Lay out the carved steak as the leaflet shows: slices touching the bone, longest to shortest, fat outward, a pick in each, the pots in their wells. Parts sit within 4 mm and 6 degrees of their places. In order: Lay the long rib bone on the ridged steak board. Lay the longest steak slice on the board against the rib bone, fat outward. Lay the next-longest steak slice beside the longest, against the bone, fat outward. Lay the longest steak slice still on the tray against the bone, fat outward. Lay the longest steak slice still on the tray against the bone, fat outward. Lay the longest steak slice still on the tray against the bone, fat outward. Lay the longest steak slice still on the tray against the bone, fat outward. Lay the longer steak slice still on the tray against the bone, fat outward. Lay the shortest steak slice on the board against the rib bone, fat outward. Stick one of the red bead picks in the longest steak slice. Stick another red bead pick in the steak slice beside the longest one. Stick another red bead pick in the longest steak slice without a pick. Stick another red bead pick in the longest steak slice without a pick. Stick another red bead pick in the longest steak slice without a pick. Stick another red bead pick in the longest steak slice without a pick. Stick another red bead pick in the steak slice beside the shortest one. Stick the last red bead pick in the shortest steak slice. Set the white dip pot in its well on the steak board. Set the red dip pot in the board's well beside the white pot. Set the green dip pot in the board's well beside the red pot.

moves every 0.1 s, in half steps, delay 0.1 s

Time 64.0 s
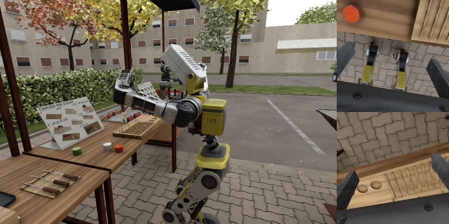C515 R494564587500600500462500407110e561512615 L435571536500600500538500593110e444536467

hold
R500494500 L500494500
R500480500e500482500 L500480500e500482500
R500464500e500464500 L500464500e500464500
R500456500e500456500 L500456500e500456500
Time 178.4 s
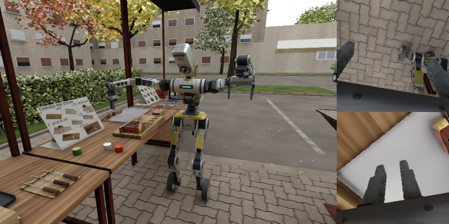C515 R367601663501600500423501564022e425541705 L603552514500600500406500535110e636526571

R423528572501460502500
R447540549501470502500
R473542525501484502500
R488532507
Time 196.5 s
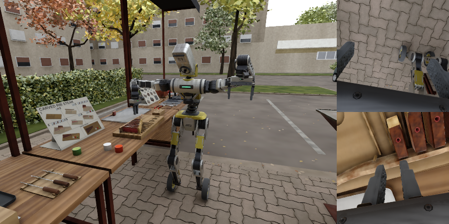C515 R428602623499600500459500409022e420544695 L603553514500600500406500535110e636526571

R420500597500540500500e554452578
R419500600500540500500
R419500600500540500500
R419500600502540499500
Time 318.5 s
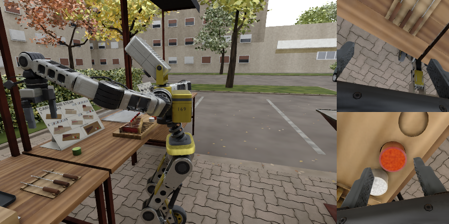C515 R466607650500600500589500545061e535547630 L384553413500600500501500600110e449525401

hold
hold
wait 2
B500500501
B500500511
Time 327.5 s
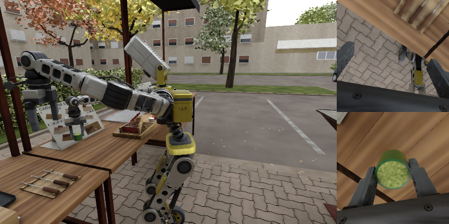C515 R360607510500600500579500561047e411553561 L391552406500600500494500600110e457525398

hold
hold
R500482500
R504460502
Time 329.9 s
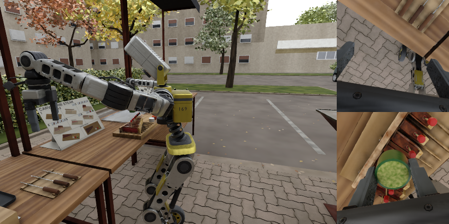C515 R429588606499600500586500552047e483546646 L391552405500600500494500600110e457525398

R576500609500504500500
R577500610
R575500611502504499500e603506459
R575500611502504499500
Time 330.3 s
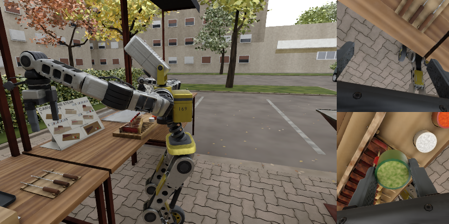C515 R445589629499600500587501550047e514545640 L391552405500600500494500600110e457525398

R577500610500504500500
R576500609502504499500e550500467
R571512604502504499500e536506475
R564528595502504499500e524506482
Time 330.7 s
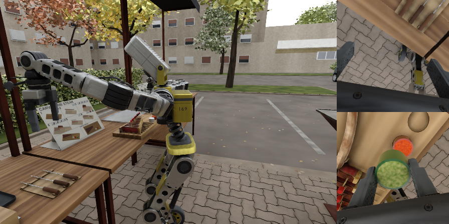C515 R462589652500600500588501547047e529546631 L391552405500600500494500600110e457525398

R548552572e516510488
R530572545502502499500e508516493 Le500500500
R513580523e503518498 Le500496500
R503578510e498516501
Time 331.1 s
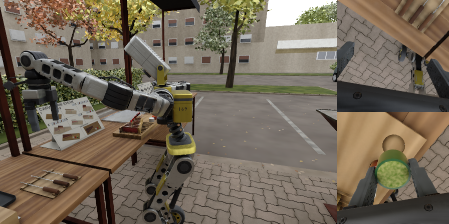C515 R471602666500600500589500545047e533549628 L391552405500600500494500600110e457525398

R499564503e497514502
R500546500e497512502
R500522500e500506500
R500506500
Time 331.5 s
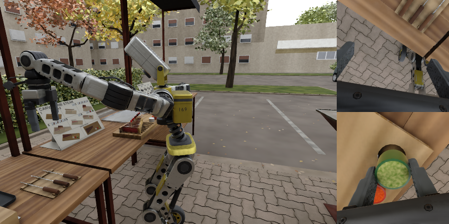C515 R471614666500600500589500545047e533552628 L391552405500600500494500600110e457526398

hold
hold
R497510499e497490502 Le504492495
R497518499
R498520501
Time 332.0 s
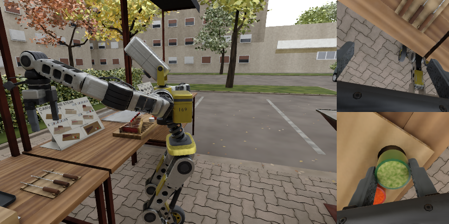C515 R471615666500600500589500545047e532552629 L391552405500600500494500600110e457525398

R500516500
R500512500
R500512500
hold
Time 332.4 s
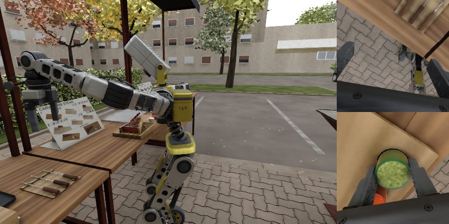C515 R471619666500600500589500545047e532552629 L391553405500600500494500600110e457525398

hold
hold
R500500500500500500514
hold
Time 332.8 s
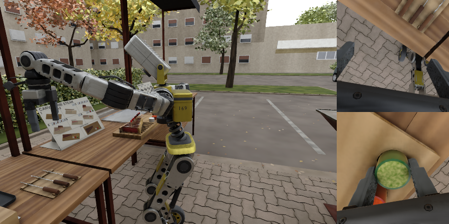C515 R471620666500600500589500545047e532552629 L391552405500600500494500600110e457525398

hold
hold
R500492500
R500478500
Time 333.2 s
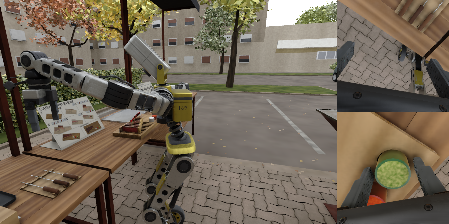C515 R471620666500600500589500545061e532552629 L391552405500600500494500600110e457525398

R499460498
R499444498e503490498
R500428500e503488498
R501412502e503484498
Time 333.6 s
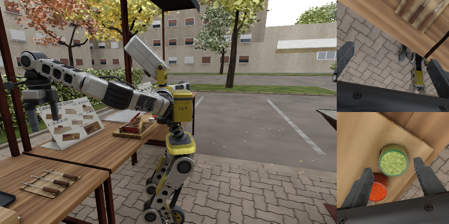C515 R471610666500600500589500545061e532550629 L391553405500600500494500600110e457525398

R501402502e498478501 Le502494499
R501400502e493476504
R503404514e487476510
R511410535e484458509
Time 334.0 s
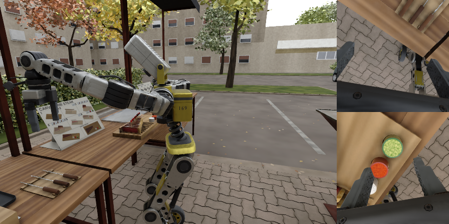C515 R471589667500600500589500545061e532546629 L391552405500600500494500600110e458524398

R519430558e480448509
R523454577e471454514
R525476587e466462517
R527492588
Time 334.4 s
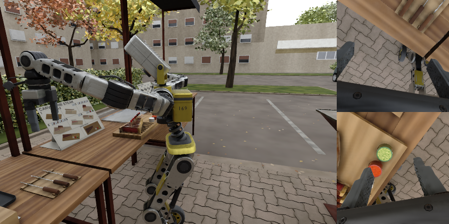C515 R475575680500600500589500545061e528536631 L391552405500600500494500600110e458525398

R524500574
R518502552
R511502531
R505500513
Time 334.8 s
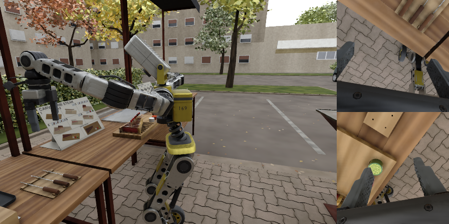C515 R480575694500600499589500545061e521533635 L391552405500600500494500600110e458525398

hold
hold
hold
hold
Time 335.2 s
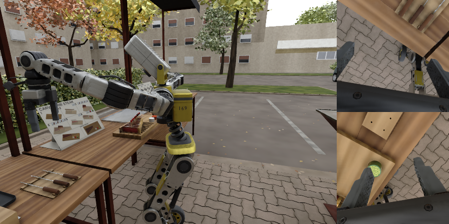C515 R480575695500600500589500545061e520533636 L391552405500600500494500600110e458525398

hold
hold
hold
hold
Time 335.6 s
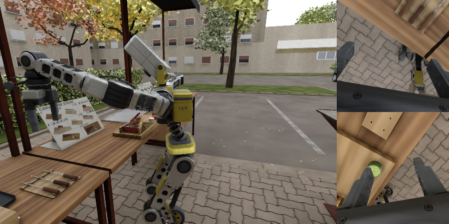C515 R480575695500600500589500545061e520533636 L391552405500600500494500600110e458525398

done
